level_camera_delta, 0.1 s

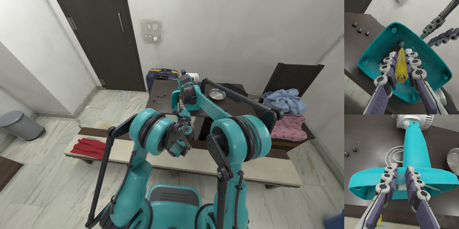R 95 553 713, 11 70 71, 99 -2 -13, 17. L 59 608 607, -8 11 99, 56 -82 13, 14. Camera 766, 0 77 64, 100 0 0

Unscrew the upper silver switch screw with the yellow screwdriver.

R500503500499500501501 L502498500495507564486
